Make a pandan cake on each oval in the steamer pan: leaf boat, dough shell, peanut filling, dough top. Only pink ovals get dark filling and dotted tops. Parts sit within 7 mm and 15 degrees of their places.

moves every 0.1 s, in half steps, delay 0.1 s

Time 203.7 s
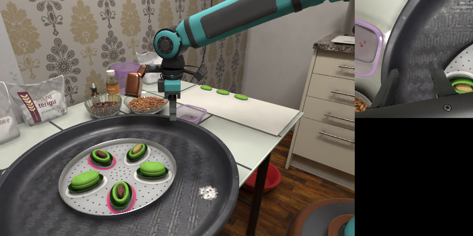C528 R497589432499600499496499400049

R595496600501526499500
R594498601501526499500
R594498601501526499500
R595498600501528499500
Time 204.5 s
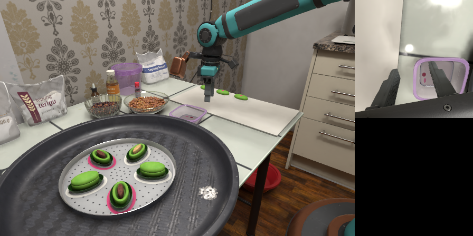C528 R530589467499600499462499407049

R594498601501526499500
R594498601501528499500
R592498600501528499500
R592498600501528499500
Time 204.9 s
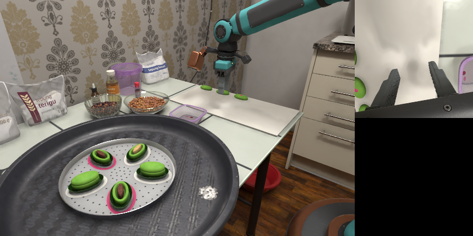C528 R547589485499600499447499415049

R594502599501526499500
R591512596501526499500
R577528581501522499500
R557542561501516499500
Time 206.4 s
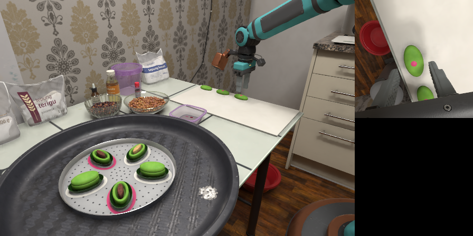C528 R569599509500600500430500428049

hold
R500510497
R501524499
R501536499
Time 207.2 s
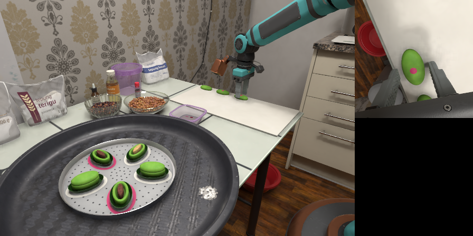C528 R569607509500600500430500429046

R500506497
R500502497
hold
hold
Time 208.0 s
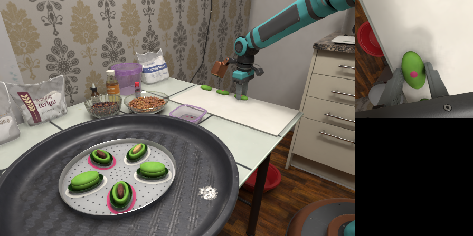C528 R569608509500600500430500429035

R500498497500500500493
hold
hold
hold
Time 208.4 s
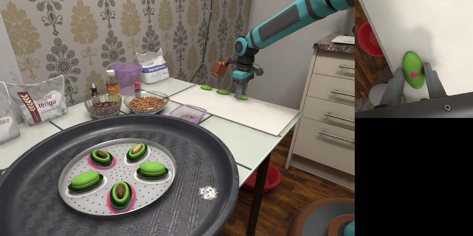C528 R569608509500600500429500429031

R500486497
R500472497499500501500
R497444494
R493424487
R475414463500504500500
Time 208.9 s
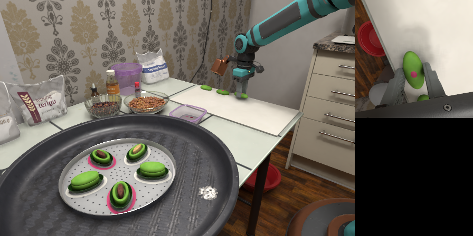C528 R569603509500600500430499429031

R457420436500506500500
R439444409500508500500
R430468397500510500500
R425488392500512500500
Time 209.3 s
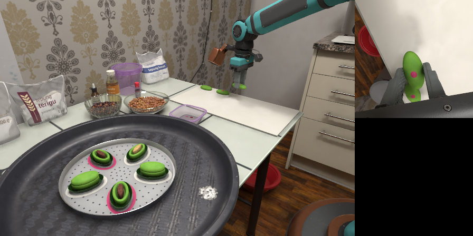C528 R561590497500600500427500432031

R423494390500512500500
R425496389500512500500
R425498389499512501500
R423498387499512501500
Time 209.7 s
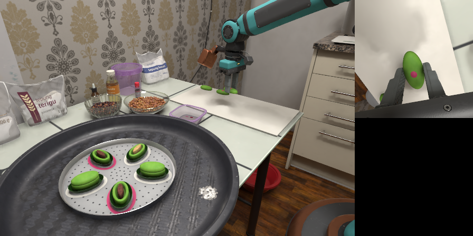C528 R547589478500600500422501437031

R422498389499510501500
R422498389499510501500
R423498390499510501500
R423498390499512501500
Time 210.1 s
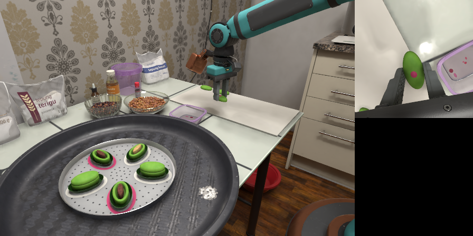C528 R533589459500600500418500442031

R423498390499512501500
R422498389499512501500
R422498389499512501500
R422498389500512500500
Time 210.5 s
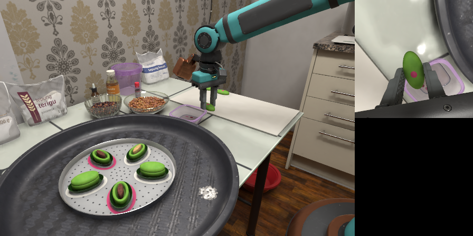C528 R520589440500600500414500449031

R423498390500512500500
R423498390499512501500
R423498390499510501500
R423500390499510501500
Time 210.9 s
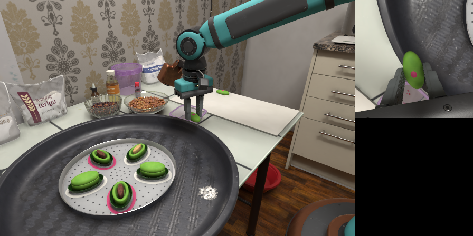C528 R506589420500600500411500455031

R423500390499510501500
R423498390499512501500
R423498390499512501500
R423498390499512501500
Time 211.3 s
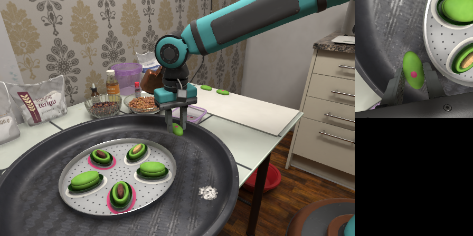C528 R492589401500600500408500461031

R423498390499512501500
R423498390499512501500
R425500392499512501500
R426504393499510501500
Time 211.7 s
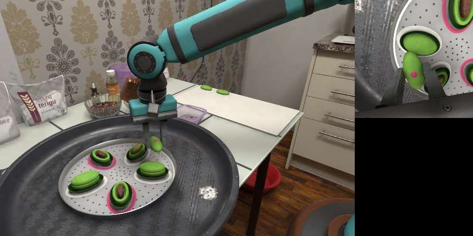C528 R478589382500600500405500468031

R427508397499510501500
R436516409499510501500
R448522425499508501500
R468522450499506501500
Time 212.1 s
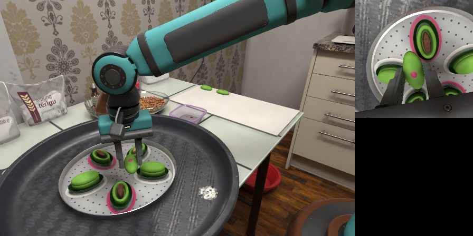C528 R465592364500600500403500474031

R482522473
R494512491
hold
hold
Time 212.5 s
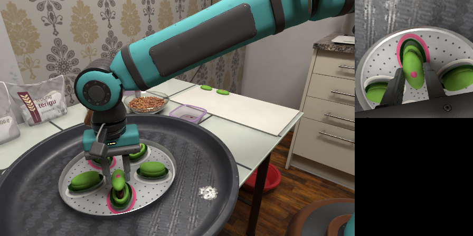C528 R462596359500600500403500476031

hold
hold
hold
R503498503
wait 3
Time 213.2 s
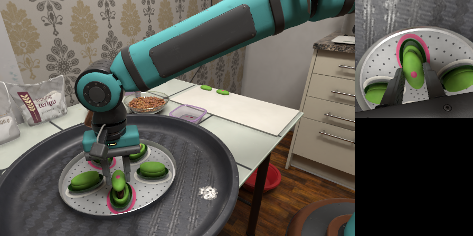C528 R462596359499600500403499476031

R503508500
R503520500501502499500
R504528499
R503528500
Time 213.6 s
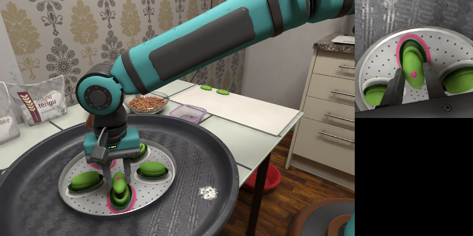C528 R462599359500600500403500476031

R503522500
R503514500
hold
R503500500500500500518
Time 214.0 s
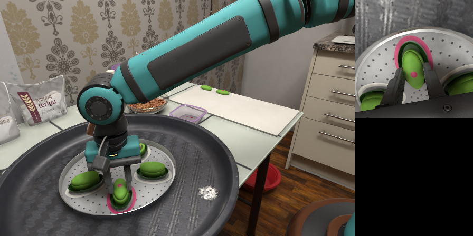C528 R462603359500600501403500477031

hold
hold
R501496501
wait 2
R503486500
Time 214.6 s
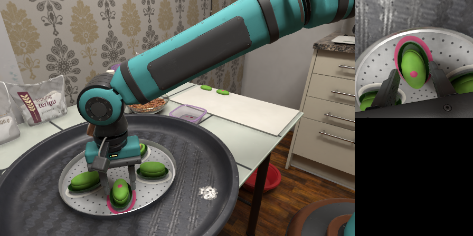C528 R462603359500600501403501477049

R503472503
R508448511
R518434530499498501500
R535436561499494501500
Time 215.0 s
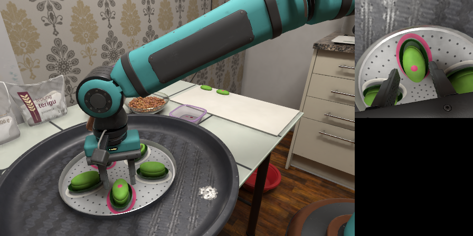C528 R463596361500600500403500476049

R550450591500488500500
R560468610500486500500
R564484617500486500500
R564492619500488500500
